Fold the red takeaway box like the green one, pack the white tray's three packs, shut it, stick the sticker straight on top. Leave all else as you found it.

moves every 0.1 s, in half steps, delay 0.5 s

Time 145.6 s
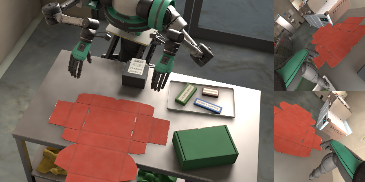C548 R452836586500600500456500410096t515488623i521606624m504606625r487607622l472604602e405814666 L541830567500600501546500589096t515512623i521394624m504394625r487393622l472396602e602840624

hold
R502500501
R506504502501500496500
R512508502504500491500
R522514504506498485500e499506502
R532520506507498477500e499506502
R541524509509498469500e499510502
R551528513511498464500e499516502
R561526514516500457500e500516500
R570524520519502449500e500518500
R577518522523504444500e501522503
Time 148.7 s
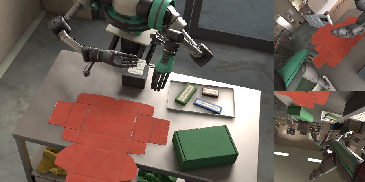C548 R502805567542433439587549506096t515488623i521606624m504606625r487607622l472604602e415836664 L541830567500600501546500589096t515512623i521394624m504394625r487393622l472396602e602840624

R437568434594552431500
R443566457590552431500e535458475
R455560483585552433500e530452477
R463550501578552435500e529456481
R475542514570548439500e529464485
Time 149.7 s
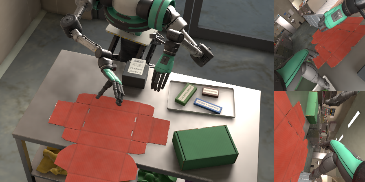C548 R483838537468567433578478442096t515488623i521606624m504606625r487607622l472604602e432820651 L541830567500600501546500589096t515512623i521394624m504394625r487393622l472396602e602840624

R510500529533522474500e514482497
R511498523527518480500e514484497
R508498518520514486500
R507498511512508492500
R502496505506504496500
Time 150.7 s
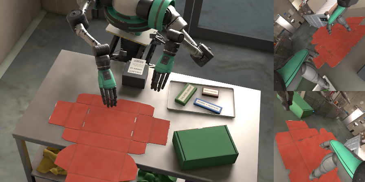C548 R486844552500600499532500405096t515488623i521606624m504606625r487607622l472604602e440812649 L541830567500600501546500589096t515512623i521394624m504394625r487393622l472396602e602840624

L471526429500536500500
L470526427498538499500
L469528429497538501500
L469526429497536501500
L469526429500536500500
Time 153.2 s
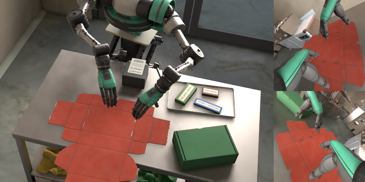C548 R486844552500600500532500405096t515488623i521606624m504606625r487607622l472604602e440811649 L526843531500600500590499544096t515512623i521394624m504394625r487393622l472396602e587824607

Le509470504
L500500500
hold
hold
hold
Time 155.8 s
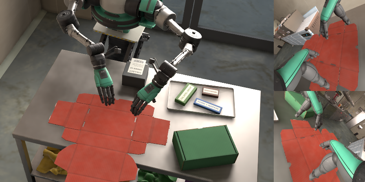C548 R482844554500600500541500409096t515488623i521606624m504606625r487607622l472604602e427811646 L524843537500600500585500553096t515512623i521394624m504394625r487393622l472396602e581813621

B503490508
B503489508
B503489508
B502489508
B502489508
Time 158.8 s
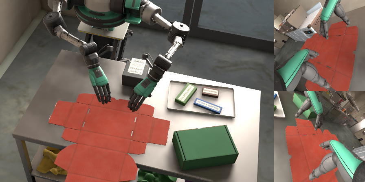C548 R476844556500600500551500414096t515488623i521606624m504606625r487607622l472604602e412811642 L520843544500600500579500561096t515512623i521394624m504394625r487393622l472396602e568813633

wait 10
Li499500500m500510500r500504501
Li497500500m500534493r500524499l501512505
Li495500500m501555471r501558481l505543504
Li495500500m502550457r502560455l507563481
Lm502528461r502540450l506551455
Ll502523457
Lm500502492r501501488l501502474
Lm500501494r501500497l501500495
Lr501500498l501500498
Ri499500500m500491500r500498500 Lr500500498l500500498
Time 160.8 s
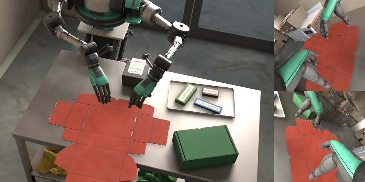C548 R476844556500600500551500414096t515488623i521606624m504606625r487607622l472604602e412811642 L520843544500600500579500561073t515512623i516395624m505452592r489456592l477451598e568813633

Ri497500500m500470494r500475500l501490505 Lr500500498l500500498
Ri495500500m501447474r501445484l504460505 Lr500500498l500500498
Ri495500500m502448453r502440459l507438484 Lr500500498
Rm502468456r502460446l506447457
Rl503474455
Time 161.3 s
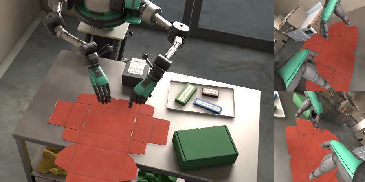C548 R476844556500600500551500414096t515488623i521606624m504606625r487607622l472604602e412811642 L520843544500600500579500561072t515512623i515395624m506457575r490460570l479462562e568813633

Rm501499492l500496472 Lr500499499
Rm500500498r501500495l500500493
Rl501500498
Rr500500499l501500498
hold
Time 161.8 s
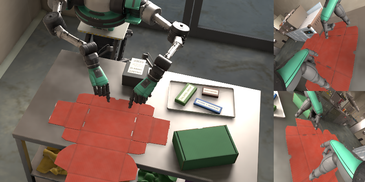C548 R476844556500600500551500414072t515488623i515605624m506544579r489540576l479538578e412811642 L520843544500600500579500561072t515512623i515395624m506457574r490460567l479461560e568813633

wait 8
R497510501t500502501i500494502 L500510500t500498501i500506502
R497522501t500507502i500487502e491506501 L497522501t500493502i500513502
R496530500t500512501i500484498e489506500 L497528501t500488501i500516498
R496528500t500513501i500488496e489504500 L497528501t500487501i500512496
R496528500t500510500i500491489e489506500 L498528499t500490500i500509489
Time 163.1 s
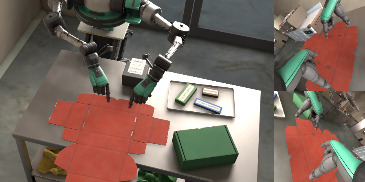C548 R476844556500600500551500414072t515488623i515605624m506544575r490540566l479538560e412811642 L520843544500600500579500561072t515512623i515395624m506457574r490460566l479461560e568813633

R496528500i500495492e489506500 L498528499i500505492
R496528500i500496493e491504501 L498526499i500504493
R496526500t500500497i500497494e491504501 L497526501t500500497i500503494
R497526501t500504493e494504500 L497526501t500496493
R496528500500498500500t500505492e494506500 L499528502t500495492
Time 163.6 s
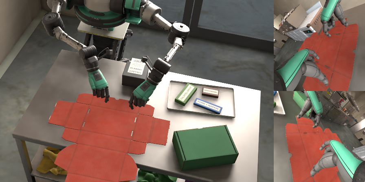C548 R475851556500600500551500414048t515501626i515586621m506544575r490540566l479538560e409813642 L519850544500600500579500561048t515499626i515414621m506457574r490460566l479461560e568815634

R496528500t500504492e493504502 L498528499500498500500t500496492
R496528500t500504492e493504502 L498528499t500496492
R496528500t500504492 L497528501t500496492
R496528500t500503501i500497500m500500499l500501499 L497528501t500497501i500503500
R496528500t499500500i499500500m500500499 L498526499t500501500i499500500
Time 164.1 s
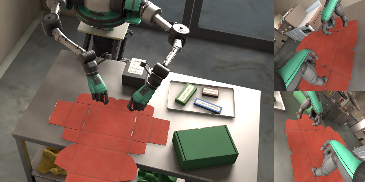C548 R474858556500600500551500414039t515508620i515580611m506544575r490540566l479538560e407814642 L519857544500600500579500561039t515492620i515420611m506457574r490460566l479461560e569817634

R497526501t500501498i500501500m501500500 L498526499t500499498i500499500
R497516501t500500496i500501500m500500501 L499516502t500499496i500499500
Rt500501497 Lt500499497
Rt500500499
hold
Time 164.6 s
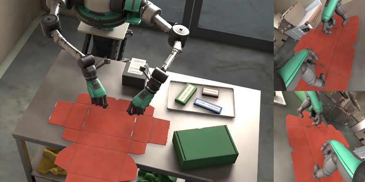C548 R473865556500600500551500414034t515513614i515579611m506544574r490540566l479539560e406817642 L518864544500600500578500562034t515488614i515421611m506457574r490460566l479461560e569820634

R500502500 L500502500
R500516500 L500516500
R500532500 L498530499
R500540500 L500538500
R500536500 L500534500
R500522500 L500522500
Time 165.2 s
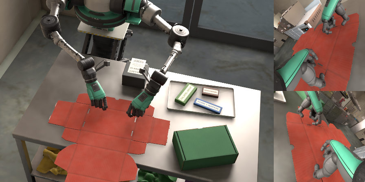C548 R473868556500600500551500414033t515514610i515580611m506544575r490540566l479539559e406818642 L518866544500600500578500562033t515487610i515420611m506457574r490460566l479461560e569820635

R497520503 L495514502
R475520514i500500501 L476512512t501500500
R453520529e426502509 L452512527
R432518539502502501500t501496502 L435512536501502498500i500499501
R425518540i500497501 L430510540501504498500t502501501i499498501
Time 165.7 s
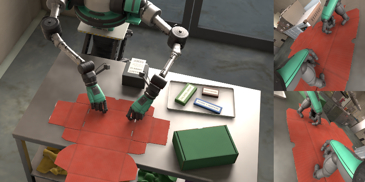C548 R473873556500600500551500414033t515514609i515580610m506544575r490540566l479539559e407821642 L518872544500600500578500562033t515487610i515420610m506457574r490460566l479461560e568822634

R426518538504502501500t500494502 L430510538t502501501e500496500
R430518538t500493502i500497501 L433510537i499497502
R432518539504502501500t499493503 L435510536502502501500t502501501i499497502
R431518541504504501500t499493503 L435512538i499497502
R430518540t499493503i500498501e434500535 L432512539t502501501i499497502
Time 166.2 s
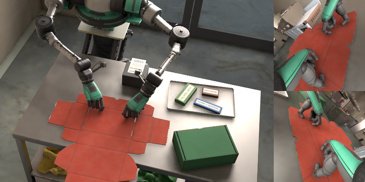C548 R467873561501600498551498414031t516517608i515583610m506544575r490540566l479539559e395821644 L511873548500600499578501562032t514486609i516422609m506457574r490460566l479461560e569822635

R428520539t499492503e437498538 L432512539503502499500
R428520539 L432512539503504499500t502502501
R430520540504502501500t498492503i499500501 L432512539i500497501
R430520540 L432512539
R430520540502502501500 L432512539503502499500
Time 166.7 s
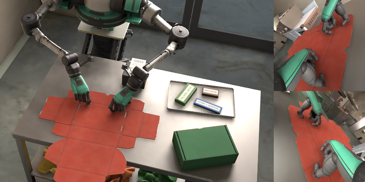C548 R451873571501600499550498413031t516515608i515580610m506544575r490540566l479539559e377821651 L495872557500600499579501561033t515486609i515420610m506457574r490460566l479461560e569822635

R429520542502502501500t499492503 L432512539e477502481
R431520542i499500500 L434512539t502500501i500498501
R433522548e452496559 L438512545
R438522552502502501500i500499500 L442512551i500499501
R444522558 L449512558500502500500
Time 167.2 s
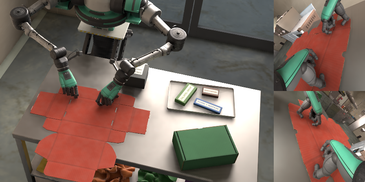C548 R433873581500600499549499413032t515514609i515579611m506544575r490540566l479539559e360820663 L478872567500600499580501560035t515487609i515419610m506457574r490460566l479461560e564823631

R452522559t500491502 L456512556i500500501
R467522543 L473512539
Ri500498499 L487512519503500499500i500501501
Rt501491502
Li500502501
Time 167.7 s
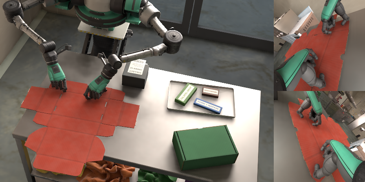C548 R419873592499600499547499412033t514514609i515581611m506544575r490540566l479539559e349818677 L463872578500600499581501559034t515487609i515418610m506457574r490460566l479461560e559824627

R496516500503498499500i500497500
R502494484503492499500 L499516502
R509474459501486498500t501492502 L499518502i500502501
R519472426499484497500t500495500i500499500
R528484404498482499500t500504499i500501500 Li500502501
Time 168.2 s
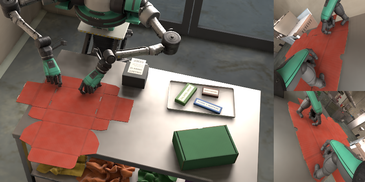C548 R414873598499600499547500412034t515514609i515581610m506544575r490540566l479539559e346818682 L459872584499600499581501559034t515486609i515418611m506457574r490460566l479461560e558825627

R534498393498482499500t500507499e565502418
R532500390498484499500i500502500 Li500503500
R532498390498484499500i500501500
R532502392500484500500
R530512398498484499500 Lt503500501
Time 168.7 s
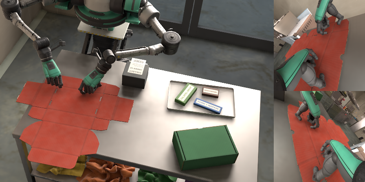C548 R417869588500600501555500417040t516506610i515579610m506544575r490540566l479539559e352818672 L458872584500600499581501559034t515487609i515419611m506457574r490460566l479461560e559825627

R527524412498486499500
R516532446
R503534482 L498518506
R481522516497502501500 L487518523503502499500t503500501
R468520539499504502500e429506531 L474518541503504499500
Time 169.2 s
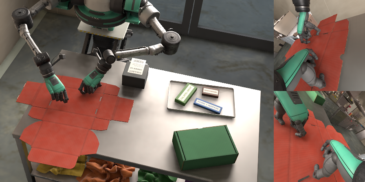C548 R424869564500600501566501425034t516513610i515580610m506544575r490540566l479539559e370819655 L458872584500600499581501559034t515487609i515419610m506457574r490460566l479461560e558824627

R458518555t500498501e414502542 L467516554t504501502i500501501
R460518562502504501500t500497501 L470516557503504499500t504502502
R465518566t500496502i500496501 L475516561
R473518567504504500500 L483516564503504499500i500499501
R479518569t500495502i501494500 L487516563i500498501
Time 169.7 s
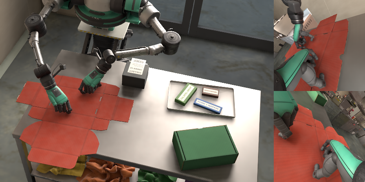C548 R427873554500600499571499429032t515516608i515582610m506544575r490540566l479539559e380822650 L457873586500600499582501558032t515486609i515421610m506457574r490460566l479461560e558825626

R480518571504502501500t500495502i501494500 L489516564501502498500e500504500
R482520572504502501500t500495502i501493500 L491516565503502499500t503503502i500498501
R483518568 L492516561503502499500i500498501
R487518546t502494503 L495516541503502499500t503504502
Ri500499501 Lt503505502
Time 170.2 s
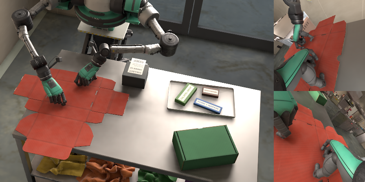C548 R419873569500600498568498427033t515515608i515584610m506544575r490540566l479539559e362822661 L451873600500600499583501555031t516485609i516422610m506457574r490460566l479461560e556827626

Rt503493503i500500501 Li500499502
Ri500501501 L500516504
R499520504 L501516503t503506503
R503520499t504493503i500503501 L507516498
R509520493i499504501 L514518492
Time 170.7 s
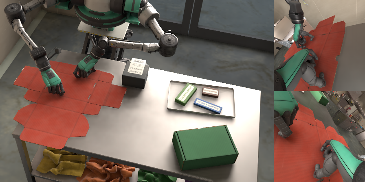C548 R416873582500600498567499426030t513515609i516577610m506544575r490540566l479539559e354821670 L449873612500600499584501554032t516485609i515420610m506457574r490460566l479461560e555827626

R513520488e512500485 L518518485t502506502
R516520487i499504501 L522514481t501507502i499499501
R513524488t504498502 L519494484t499508502
Rt504500502 L513472481500502500500t498507502
R503526497501502498500t504502501i500501500 L512468456499514504500t497504500
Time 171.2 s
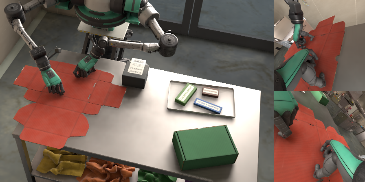C548 R417873582500600499567500426032t514513609i516577610m506544575r490540566l479539559e355821669 L449872612499600499584501554032t517485609i516420611m506457574r490460566l479461560e556827626

Rt503503501 L521480422499526504500t497497499i500501499
Rt503504501 L528496402500532504500t497495498
R504526501i500499500 L530498398500534506500
Rt503503501i500499500 L530498398499536508500
L529498400497536507500
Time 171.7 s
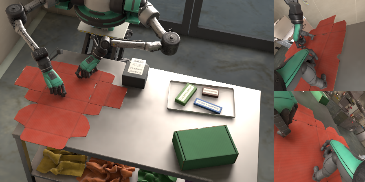C548 R419873579499600500567501426039t516508610i515581611m506544575r490540566l479539559e357820666 L453869609500600500585500552039t519492611i515419612m506457574r490460566l479461560e559824627

Rt502502501i500499500 L529500400498536506500
Rt502502501 L531500400500536506500
L531498400500534506500e449504470
Rt501502501 L533498401498534506500
Rt501503501i500498500 L532498403498532506500
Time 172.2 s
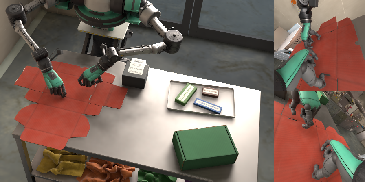C548 R419873579499600500567500425035t517512609i515581610m506544575r490540566l479539559e357820666 L459867585494600500596506526034t515487609i515420611m506457574r490460566l479461560e560824628

L532500409498532506500
Rt500503501 L522502436499522504500
L511502470
Ri500499501
hold
